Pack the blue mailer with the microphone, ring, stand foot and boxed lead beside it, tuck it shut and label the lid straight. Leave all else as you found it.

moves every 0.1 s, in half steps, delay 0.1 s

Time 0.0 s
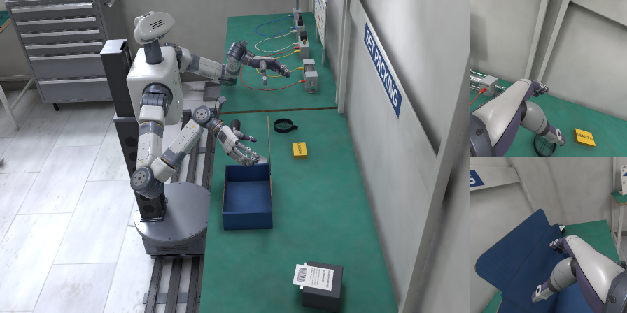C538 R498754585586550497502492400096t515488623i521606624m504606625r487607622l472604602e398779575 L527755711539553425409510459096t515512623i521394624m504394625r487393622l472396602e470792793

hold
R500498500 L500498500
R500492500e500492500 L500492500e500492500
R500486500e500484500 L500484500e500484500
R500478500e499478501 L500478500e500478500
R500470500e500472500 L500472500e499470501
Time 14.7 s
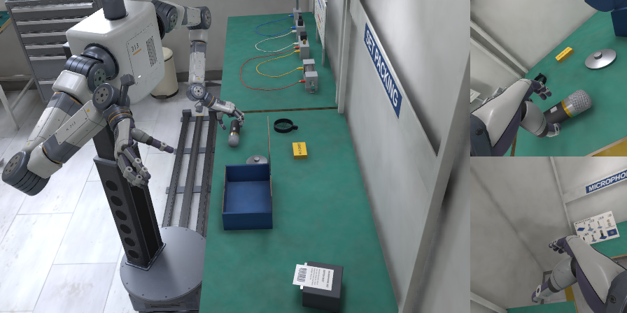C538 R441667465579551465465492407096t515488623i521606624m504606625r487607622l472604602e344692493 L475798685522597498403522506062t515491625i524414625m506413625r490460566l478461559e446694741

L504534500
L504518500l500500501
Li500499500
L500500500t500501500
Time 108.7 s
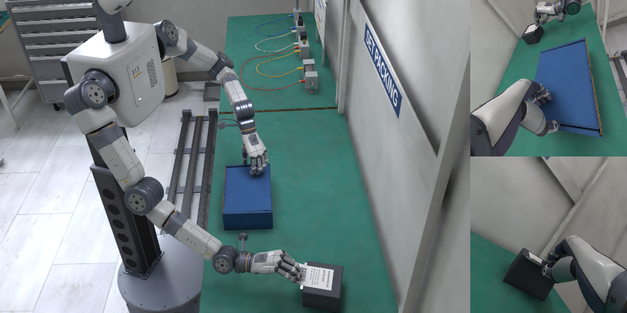C538 R525791476579557479555418486000t515537625i521552626m504552626r487553622l473553610e410743519 L492787599486599504454490588045t515483624i521424626m504424625r488422622l472421609e467729698

Rt503520491i499487494m500494496r501497498
R498492500t502521491i498487494m501494497r501496498
R494474502t502520492
R488456502r501497499
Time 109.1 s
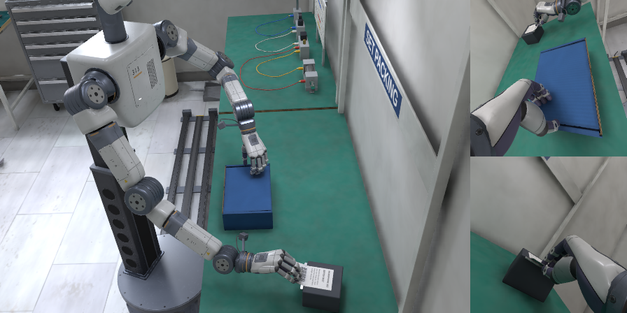C538 R525790476579557479555418486000t515540623i521551626m504551624r487550622l473549609e410743519 L492787599486599504454490588045t515483624i521424626m504424625r488422622l472421609e467729698

R486442503t503518493i500486495
R488432504t503517493 Lm499497501
R492422502
R492418510
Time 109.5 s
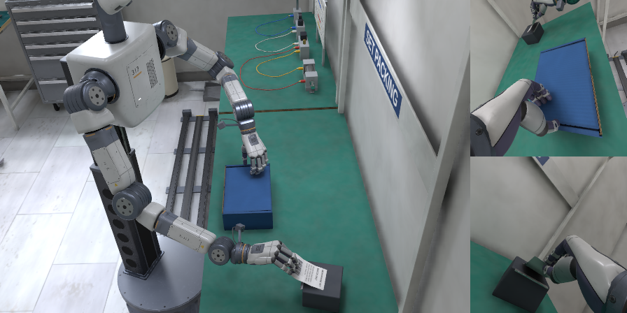C538 R522779477579558479556418486000t514541623i518551626m505551625r488547621l473549609e399747518 L492787599486599504454490588045t515483624i521424626m504423625r488422622l472421609e467729698

R491420528
R486440553500496498500
R483470577500494498500 Lm500497501
R480494593500492500500
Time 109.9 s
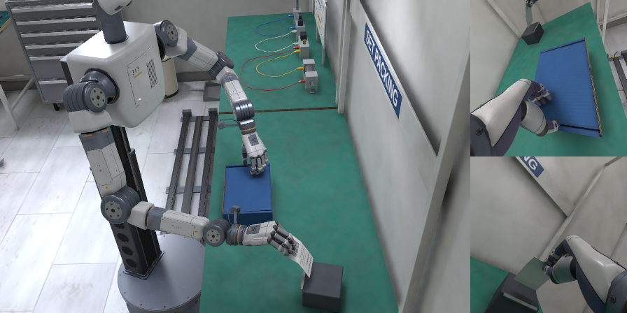C538 R520763482579557480556418486000t514541623i518550625m505551625r488547621l473549609e390749517 L492787599486599504454490588045t515483624i521424626m503424625r488422622l472421609e467729698

R480502597500492500500 Lm501497501
R480502599500492500500
R480502597500492500500
R478504597500492500500
